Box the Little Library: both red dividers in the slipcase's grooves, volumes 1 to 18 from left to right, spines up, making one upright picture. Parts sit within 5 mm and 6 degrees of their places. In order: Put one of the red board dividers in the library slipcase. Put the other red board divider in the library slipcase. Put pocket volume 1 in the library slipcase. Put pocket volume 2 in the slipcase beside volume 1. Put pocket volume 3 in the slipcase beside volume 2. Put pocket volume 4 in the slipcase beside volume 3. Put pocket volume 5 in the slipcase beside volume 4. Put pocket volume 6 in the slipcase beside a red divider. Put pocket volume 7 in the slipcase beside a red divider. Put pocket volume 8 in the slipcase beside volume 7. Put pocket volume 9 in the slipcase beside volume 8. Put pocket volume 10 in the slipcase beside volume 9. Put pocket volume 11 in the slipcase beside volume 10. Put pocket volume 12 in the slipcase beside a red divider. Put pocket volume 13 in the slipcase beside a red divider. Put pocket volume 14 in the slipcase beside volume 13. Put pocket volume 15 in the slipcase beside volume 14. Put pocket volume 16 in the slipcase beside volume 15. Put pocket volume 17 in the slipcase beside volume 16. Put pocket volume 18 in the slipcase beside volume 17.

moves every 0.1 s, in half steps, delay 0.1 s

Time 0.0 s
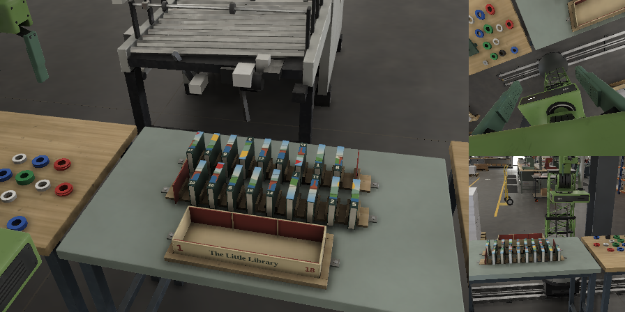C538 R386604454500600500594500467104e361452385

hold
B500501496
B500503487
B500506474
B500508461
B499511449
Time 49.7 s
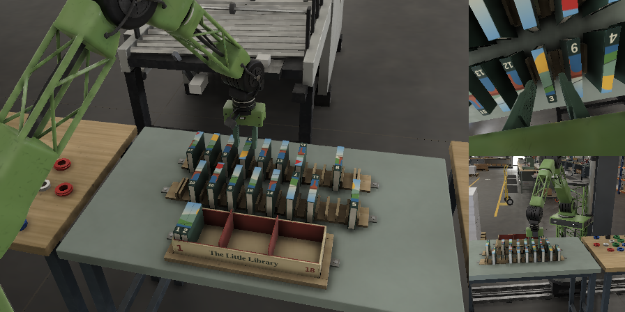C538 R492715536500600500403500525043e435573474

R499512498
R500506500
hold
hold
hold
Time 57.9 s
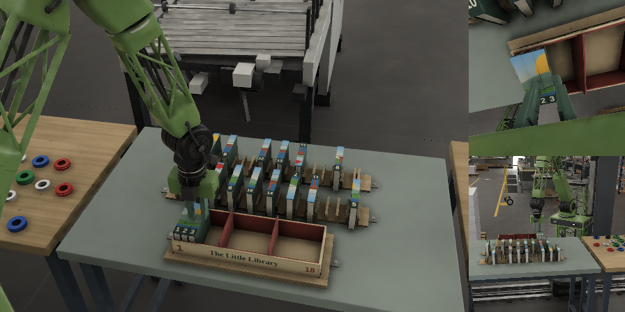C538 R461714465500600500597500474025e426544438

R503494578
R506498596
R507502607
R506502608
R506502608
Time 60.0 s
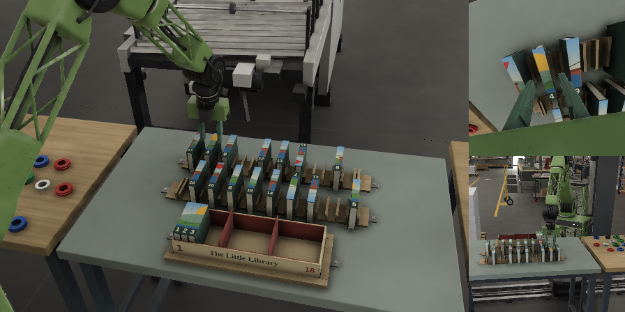C538 R466713543500600500597500474043e420566478

R500522500
R499524503
R499518503500500500467
R500512500
hold
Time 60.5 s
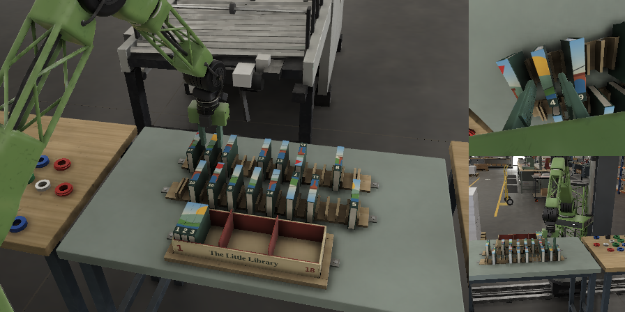C538 R466718544500600500597500474038e421568480

R500502500
hold
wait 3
R500498500
R500488500
R500470500
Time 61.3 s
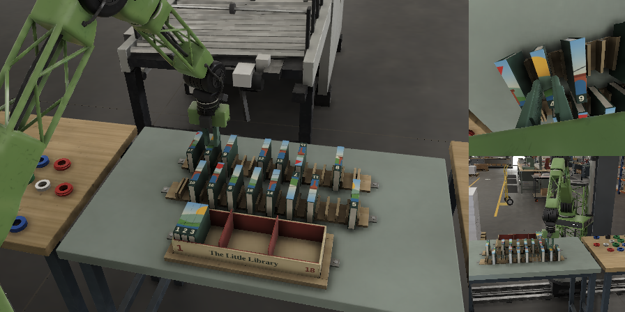C538 R466718544500600500597500474019e421569480

R500444500
R500420500
R499408498
R501412493
R500434470
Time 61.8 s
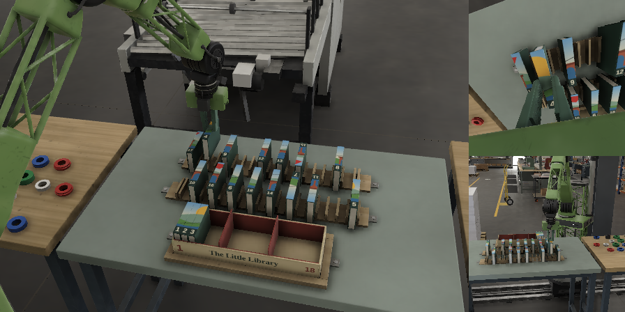C538 R466701543500600500597500474019e417560473

R500458445498500501500
R501480422
R502496406496500502500
R503500399
R503500399496500500500
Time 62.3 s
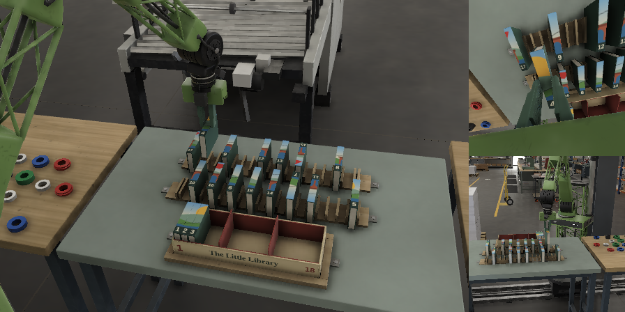C538 R466691527500600499597500474019e414549460

R500498398
R500498398496500500500
R502498397
R503500399496500502500
R503498399
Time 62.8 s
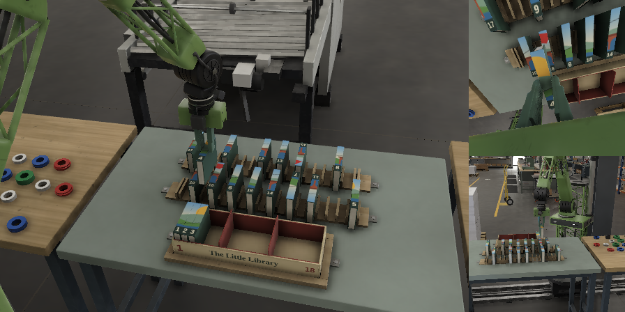C538 R466691498499600497597500474019e414541445

R501500400496500500500
R500498402
R501502409
R502512427496500502500
R500524450
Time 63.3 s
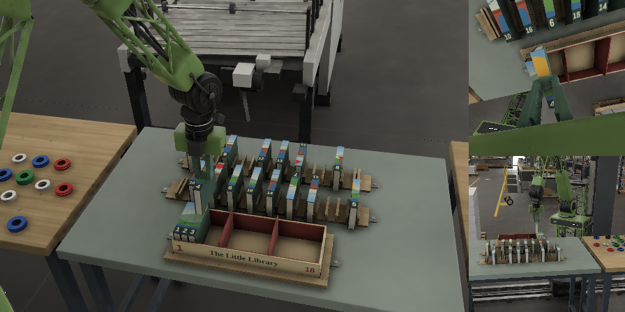C538 R466691471499600495597500474019e414535430

R501528477
R500522491
hold
R500502500
hold
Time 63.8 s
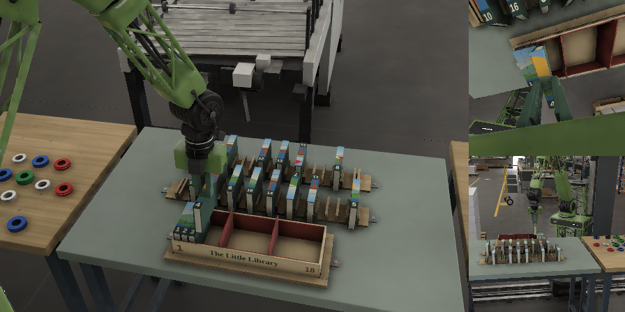C538 R466697464498600493597500475019e418536430

R500500500
hold
hold
R502510499
R503520501
R503528501
